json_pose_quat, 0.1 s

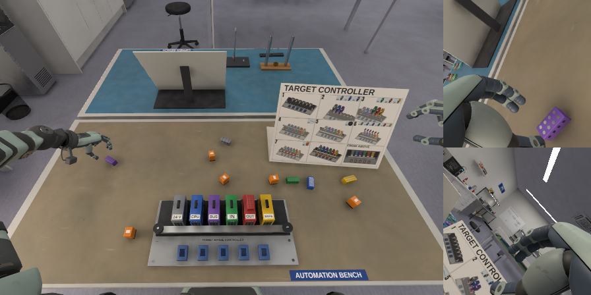R 422 -420 1181, 61 22 -76, 72 26 65, 37, tips 13 14 105, 20 64 106, 5 64 105, -8 34 55. L 567 445 891, 1 0 -100, -85 52 -1, 42, tips 13 -12 105, 20 -67 105, 5 -67 105, -8 -34 56. Base. Head 0 53. Camera 129 1 1493, 61 0 -80, 0 -100 0
{"right": {"position": [0.422, -0.420, 1.181], "rotation": [0.198, 0.540, 0.768, 0.281], "gripper": 0.037, "thumb": [0.013, 0.014, 0.105], "index": [0.020, 0.064, 0.106], "middle": [0.005, 0.064, 0.105], "ring": [-0.008, 0.034, 0.055]}, "left": {"position": [0.567, 0.445, 0.891], "rotation": [0.005, -0.488, 0.873, -0.004], "gripper": 0.042, "thumb": [0.013, -0.012, 0.105], "index": [0.020, -0.067, 0.105], "middle": [0.005, -0.067, 0.105], "ring": [-0.008, -0.034, 0.056]}, "base": [0.000, 0.000, 0.000], "head": [-0.002, 0.918]}

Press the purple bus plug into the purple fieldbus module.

{"right": {"position": [0.421, -0.421, 1.181], "thumb": [0.013, 0.015, 0.104]}, "left": {"position": [0.567, 0.445, 0.875], "rotation": [0.006, -0.491, 0.871, -0.006], "ring": [-0.008, -0.034, 0.055]}}
